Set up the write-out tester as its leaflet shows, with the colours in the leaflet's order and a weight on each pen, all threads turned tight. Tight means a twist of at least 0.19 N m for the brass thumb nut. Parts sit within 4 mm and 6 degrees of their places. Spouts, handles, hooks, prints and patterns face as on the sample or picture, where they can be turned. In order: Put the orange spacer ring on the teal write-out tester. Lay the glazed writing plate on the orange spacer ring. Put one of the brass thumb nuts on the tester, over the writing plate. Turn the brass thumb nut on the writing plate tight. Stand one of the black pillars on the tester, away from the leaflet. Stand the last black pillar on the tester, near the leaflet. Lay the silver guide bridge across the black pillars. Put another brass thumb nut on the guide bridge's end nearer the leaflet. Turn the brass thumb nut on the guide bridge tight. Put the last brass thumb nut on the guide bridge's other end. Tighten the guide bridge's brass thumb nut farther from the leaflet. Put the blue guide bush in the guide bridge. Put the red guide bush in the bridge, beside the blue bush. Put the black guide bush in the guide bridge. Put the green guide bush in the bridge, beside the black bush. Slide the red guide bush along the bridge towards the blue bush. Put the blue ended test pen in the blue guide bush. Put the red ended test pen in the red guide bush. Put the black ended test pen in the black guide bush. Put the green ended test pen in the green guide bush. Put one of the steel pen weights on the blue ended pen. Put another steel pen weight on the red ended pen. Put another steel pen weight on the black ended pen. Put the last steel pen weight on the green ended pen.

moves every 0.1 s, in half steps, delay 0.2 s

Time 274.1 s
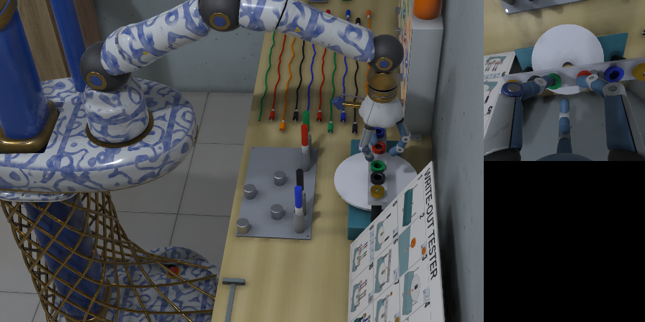C543 R559789560501600500566500575044t500470647i526515646m474515647e482703572

R504494520500464500500
R504496520500466502500
R502496520500466500500
R503498522500464500500
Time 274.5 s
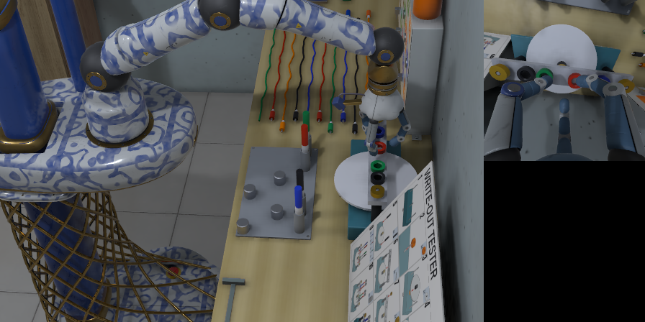C543 R560788564501600500545500590044t500470647i526515646m474515647e482703572

R502500520500466500500
R503508516500470500500
R502514510500476500500
R501516504500486500500
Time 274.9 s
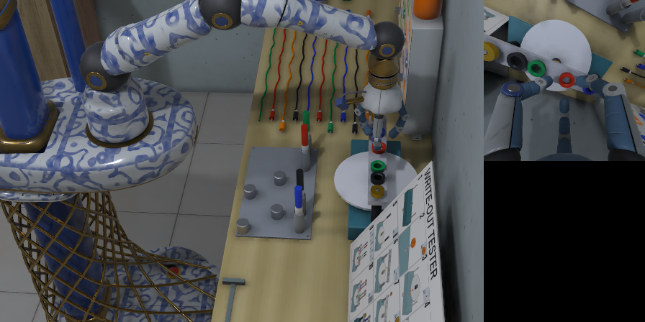C543 R561788568501600500521500598044t500470647i526515646m474515647e482703573

R500514500
R500510500
R500506500
hold
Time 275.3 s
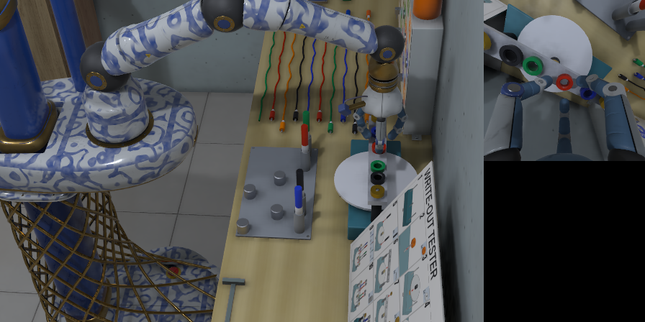C543 R561791569501600500515500599044t500470647i526515646m474515647e483705573

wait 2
R500502500
R500506500
R500508500
R500510500
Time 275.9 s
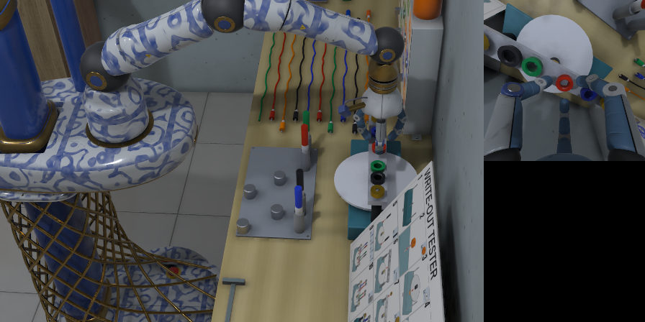C543 R561792569501600500515500599044t500470647i526515646m474515647e483705573

R498510500
R498508500
R500508500
R500510500
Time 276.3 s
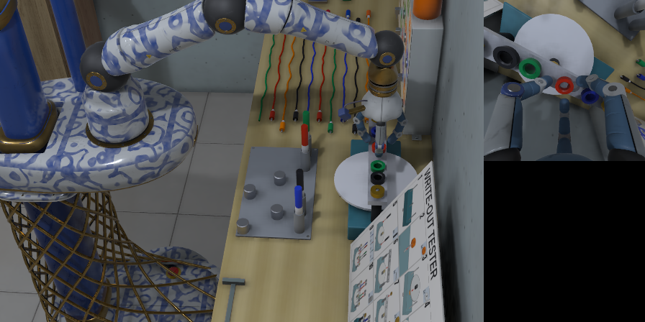C543 R561794569501600500515500599044t500470647i526515646m474515647e484706573

R500508500
hold
Rt500503500i498499500m503498500
Rt500505500i496498500m505497500
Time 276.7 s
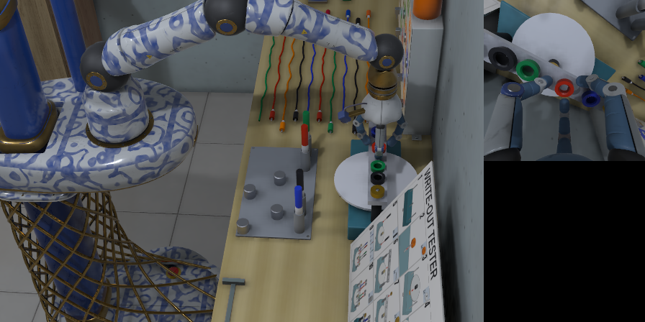C543 R561796569501600499515500599043t500470647i525515646m474515647e484706572

Rt500505500
Rt500505500i496497500m505497500
Rt500505500i496497500m505497500
Rt500505500m500499500
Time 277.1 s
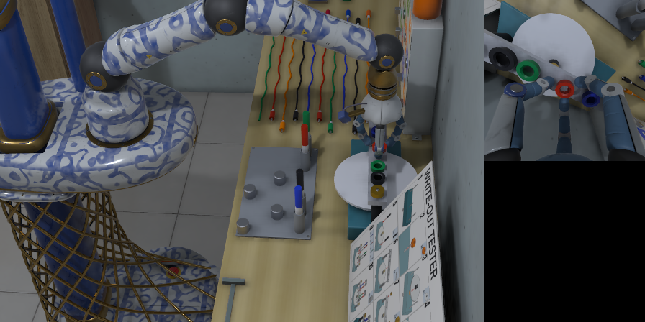C543 R561796569501600499515501599035t500475647i522513646m478513647e484706573

Rt500505500i496498500m500500499
Rt500505500i500501500
Rt500501500i499500500m502499499
Rt500506497i492495496m510493496
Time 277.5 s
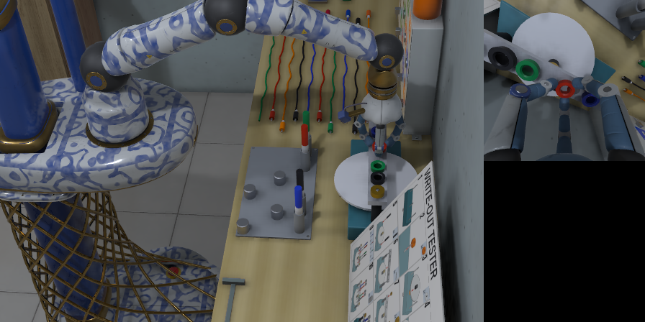C543 R561796569501600499515500599029t500481647i519512647m478513647e484706573

Rt500511494i484489492m518488492
Rt500515492i479487488m523486488
Ri480488489
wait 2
Rm523488488
hold
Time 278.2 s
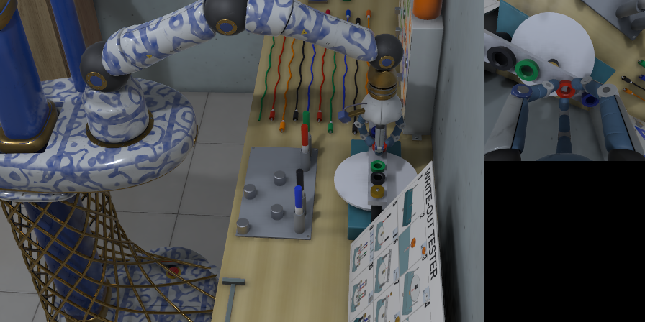C543 R561796569501600500515500599025t500483646i518511646m479512647e484706572

hold
R499498496
R499496496
R501494496t500512494i482486489m524491488
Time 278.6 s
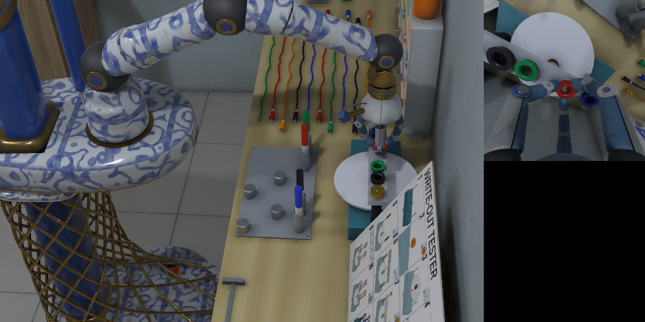C543 R561796569501600500515500599025t500484645i517513646m478511647e484706573

R501494496
R501496494
hold
Ri480487489
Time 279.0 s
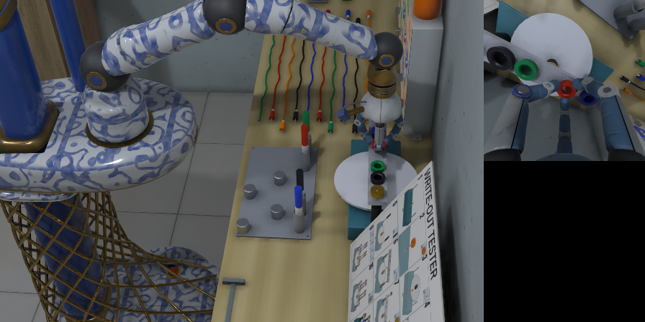C543 R561795570501600500515500599024t500485645i519511646m481513646e484706573

Rt500509496i479490490m519488490
hold
R501502494m519489490
R501502496
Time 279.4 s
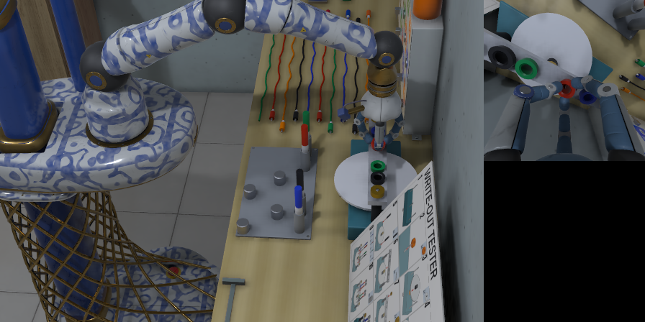C543 R561794570501600500515500599020t500488644i519510646m482511646e484706573

R500500498t500509495
R500500498
hold
hold
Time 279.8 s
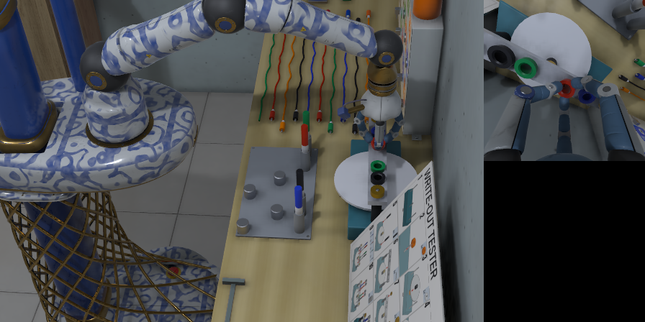C543 R561794570501600500515500599020t500488644i519510646m482510646e484705573

Rm520490490
hold
hold
R499504494
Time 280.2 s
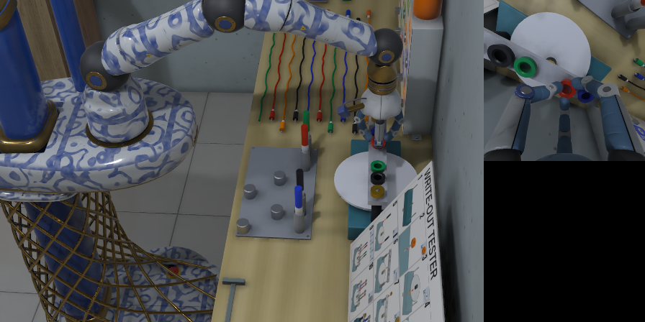C543 R561793571501600500515500599021t500489643i519511646m482512646e484705573

R499502496
R499502496
R499502496t500506497i479486488m520486488
hold
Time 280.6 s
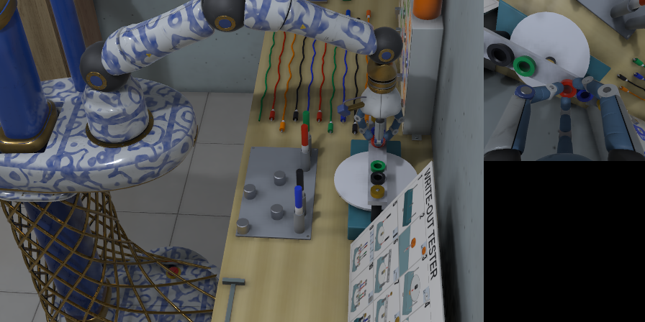C543 R561793571501600500515500599021t500490642i520513647m482514647e484705574

hold
R499500496
R500498498
R500498500
R500498500
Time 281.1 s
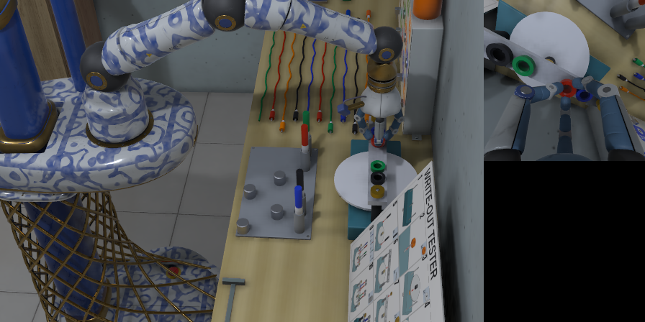C543 R561793572501600499515501599021t500489643i520511647m481513647e484705574

R500498500
hold
hold
R500498500498500498500
R501498504489500496500
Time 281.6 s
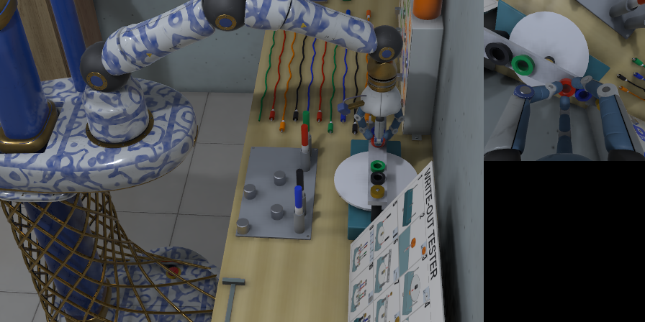C543 R561793572501600499515501599021t500488643i520510647m482512647e484705574

R501498506481500496500
R502498508479500496500i479490488m520489488
R502500508485500495500
R501506504
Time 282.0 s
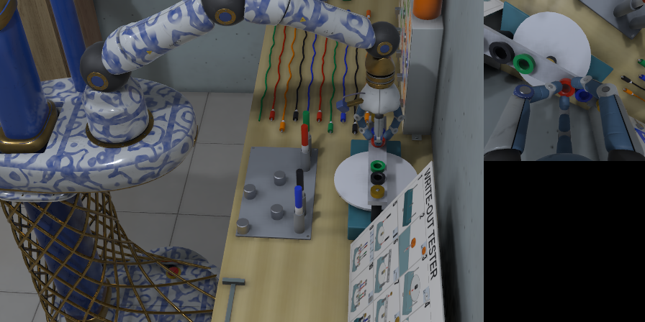C543 R561793573503599489515510598021t500487644i519509646m482510646e483703580

R500508502t500511494i480493490m520492489
R502510502500500500500
R502508502
hold
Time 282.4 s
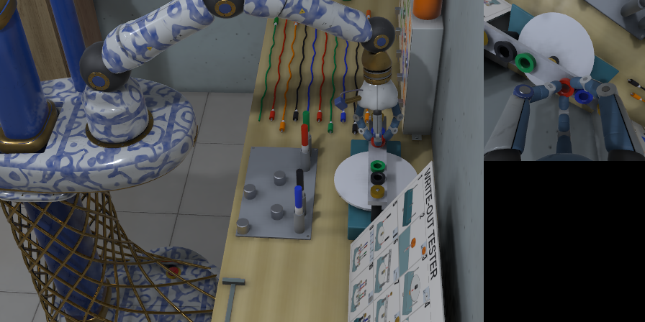C543 R561794573504599484515515598021t500487644i519508646m482510646e483702581

hold
Rt500508496i484494493m515493493
Rt500503499i494498498m505498498
Rt500499500i501500500m499500500
Ri501501500m499501500
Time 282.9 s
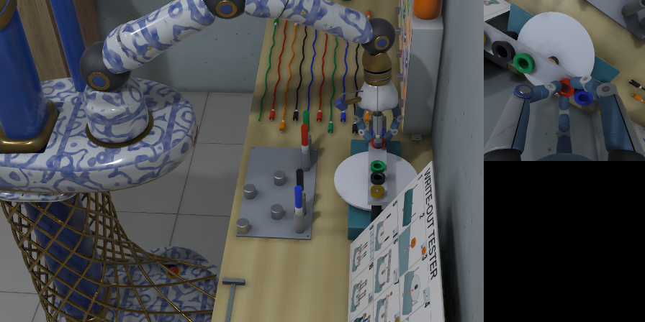C543 R561795573504599484515516598021t500486644i520508646m481510646e484703582

Rt500498500i501501500m499501500
Rt500497500i501501500m498501500
Rt500491501i504504500m495503500
Rt500484502i506506500m494504500
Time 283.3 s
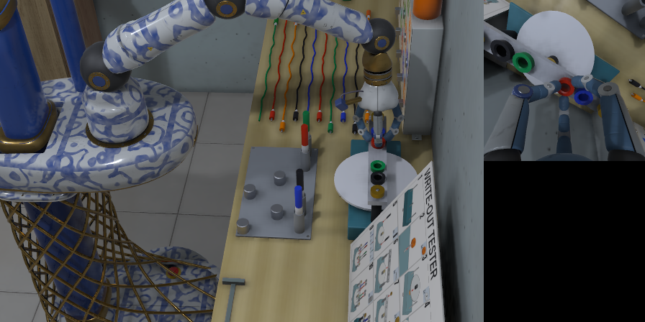C543 R561795573504599484515515598025t500485644i522509646m480511647e484703581

Ri505505500m496503500
Rt500493501i502503500
Ri500501500
hold
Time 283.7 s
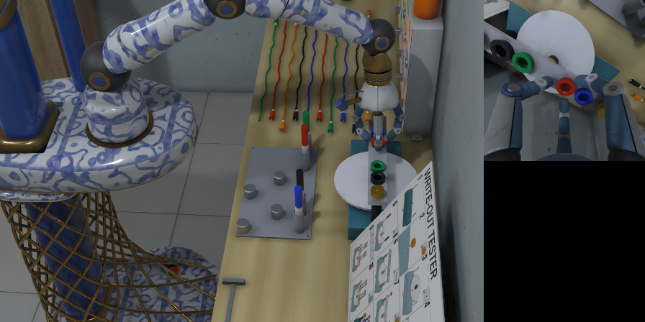C543 R561795573504599484515515598044t500470646i527515646m474515647e484703581

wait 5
R500498500
hold
hold
hold
R498490498t500504500i496498500m505498500
R493480495
R478478484502502502500t500504500i496498500m505497500
R459480470504502501500t500504500i496498500
R439482454506500501500t500503499i495498499m505497498
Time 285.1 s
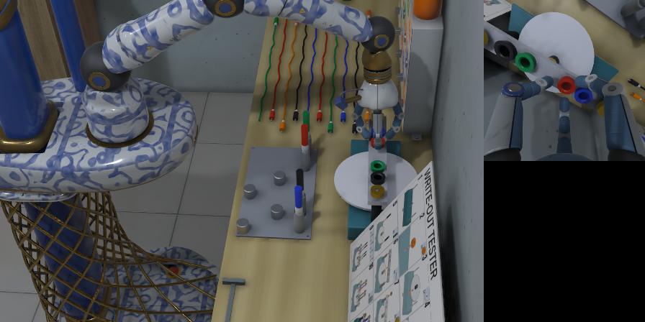C543 R560792573504599484515515598037t500473646i523513646m478513647e482700580

R425482444509500502500t500501500i499500500m501500500
R420486441509502502500t500503499i496498498m505497498
R420488439507502503500t500508497i490494495m510494495e447456472
R418488440507500503500t500500501i499500500m500499500e448462474
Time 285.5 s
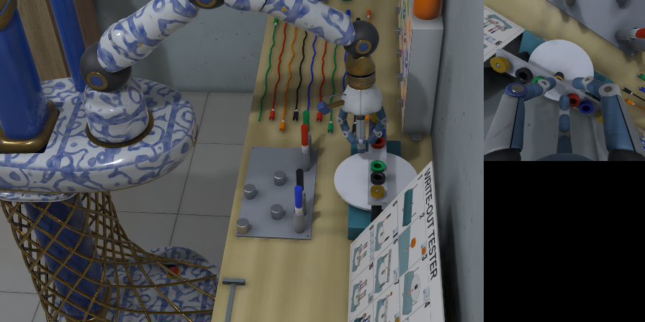C543 R547789562504599489516510598030t500476646i520512646m482511646e471689573

R418490440509500502500i503502502m495503502e447466472
R422492441509502502500t500496502
R427492444507502505500
R435496452507500505500
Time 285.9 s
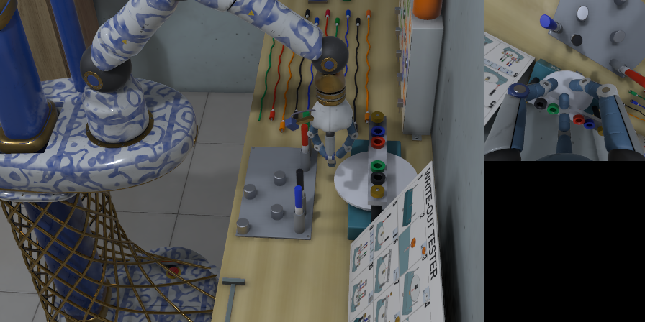C543 R529787549503600495516505599026t500477646i518511645m483510646e459681568

R445500461
R461508471504500501500
R475514481
R488516490
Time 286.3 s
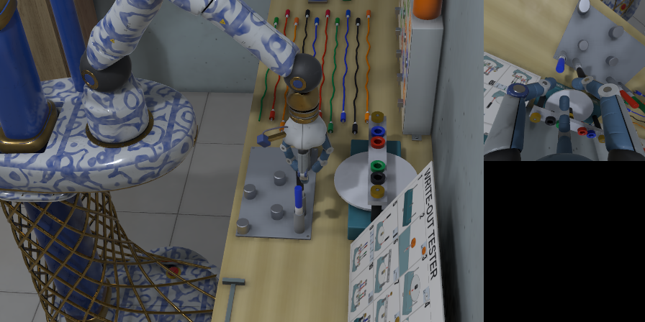C543 R516786540501600499516501599029t500477647i519511646m481511646e452678564

R497514496
R500510500
R500506500
hold
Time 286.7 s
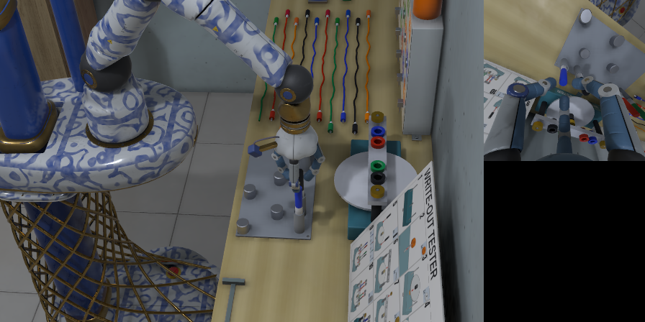C543 R514790538501600500517500599029t500477647i519511646m481511646e453679562

hold
hold
R500502500
R500508498
R500510498
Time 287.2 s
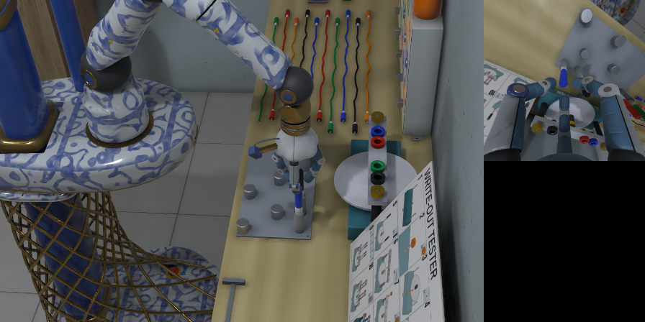C543 R514790538501600500517500599029t500477647i519511646m481511646e453679562

R500512500
R500510500
R500510500
R500510500
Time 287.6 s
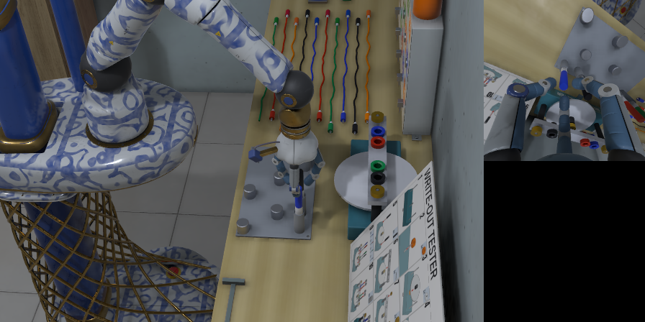C543 R514793538501600500517500599029t500477647i519511646m481511646e454680561

R500512500
R500512500
R500512500
R500510500
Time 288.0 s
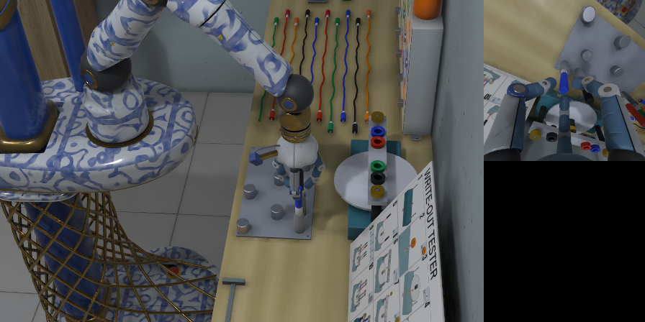C543 R514795538501600500517500599029t500477647i519511646m481511646e455681561

R500510500
R500510500
R500510500
R500510500
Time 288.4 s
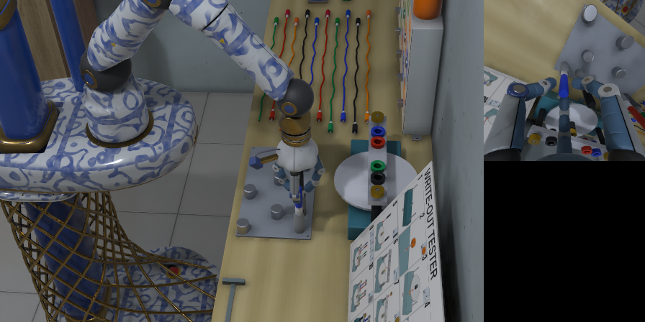C543 R514798538501600500517500599029t500477647i519511646m481511646e456682560

R500512500
R500512500
R500510500
R500508500
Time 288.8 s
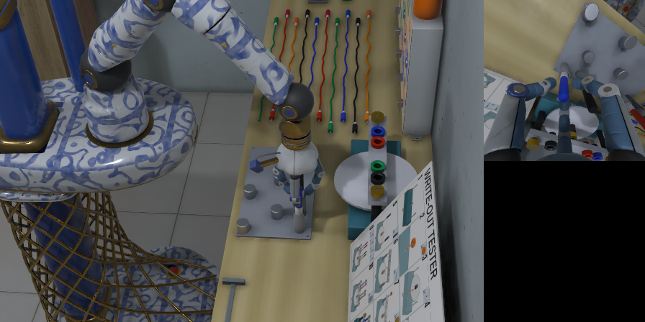C543 R514800538501600500517500599029t500477647i519511646m481511646e457683559

hold
hold
Rt500503500i499499500m502499500
Rt500505500i497498500m503498500
Rt500505500m504498500
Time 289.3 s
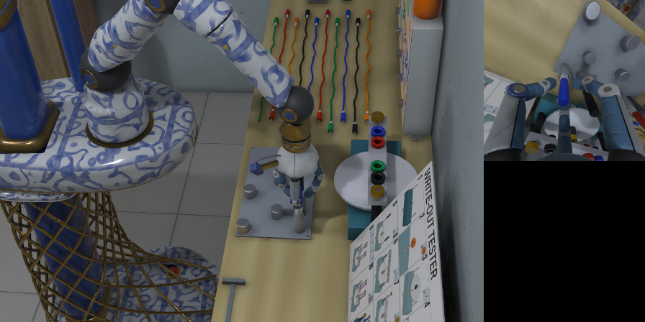C543 R514801538501600500517500599029t500477647i519511646m481511646e458684559

Rt500505500i497498500m504498500
Rt500505500i497498500m504498500
Rt500505500i497498500m504498500
Rt500505500i497498500m504498500
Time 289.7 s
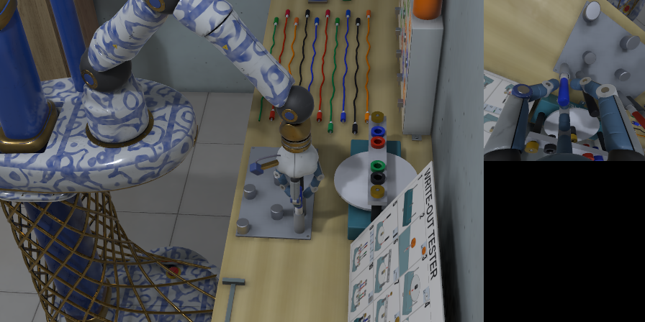C543 R514801538501600500517500599019t500483647i516509646m485509646e458684559

Rt500505500i497498500m504497500
Rt500503498i497498498m503498498
Rt500509495i488493494m512493493
Rt500515490i481489487m519488486
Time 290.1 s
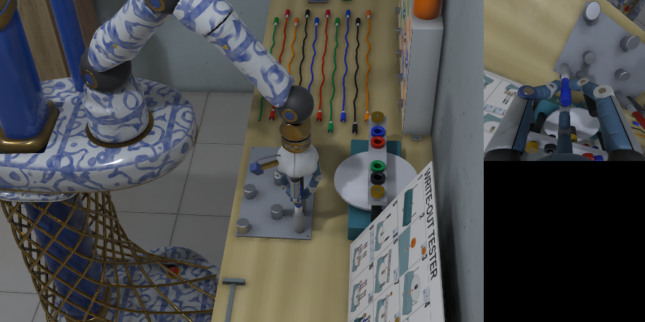C543 R514801538501600500517500599013t500488647i514508647m487508647e458684559

Rt500517490i478488486m521487485
hold
hold
hold
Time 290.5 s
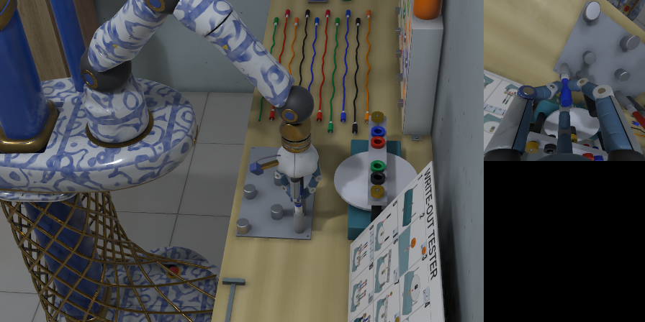C543 R514801538501600500517500599010t500489646i513507646m489507645e458684559

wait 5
R498484500
R500466500
R500446500
R500436500
R502438502500502500500
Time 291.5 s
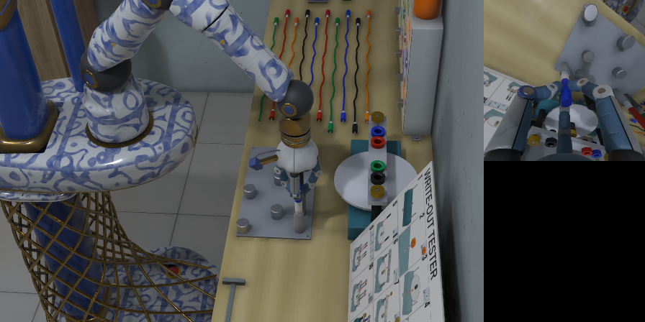C543 R514795538501600500517500599010t500489646i513507646m489507645e455681561

R510450508500504500500
R528458525500508502500
R547460541500514502500
R565460556500518500500
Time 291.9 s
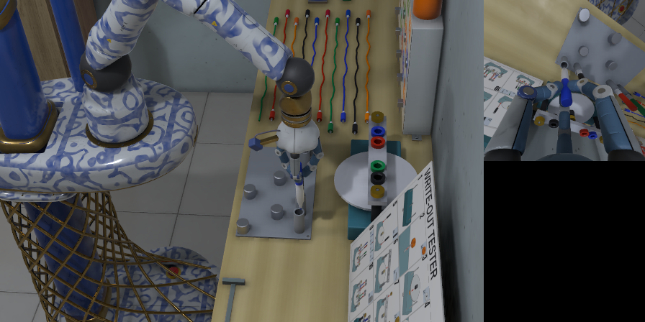C543 R517783540501600499520500598010t500489646i513507646m489507645e452678565

R573460566500520500500m520489486
R578460571500520500500
R578460571500522500500
R578462569502522500500
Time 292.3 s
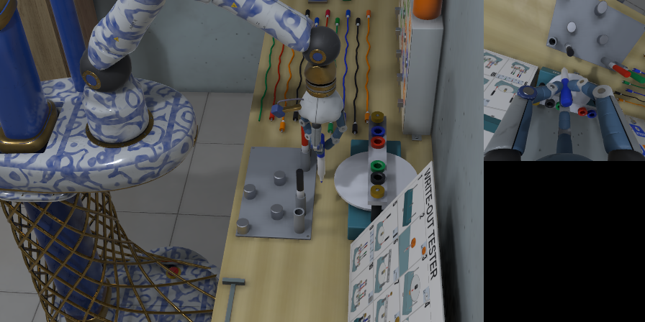C543 R532774554500600499534501594010t500489645i513507646m489507645e459680570

R578464569502522498500
R580466571500520498500
R576470570500520500500
R568478561500518500500
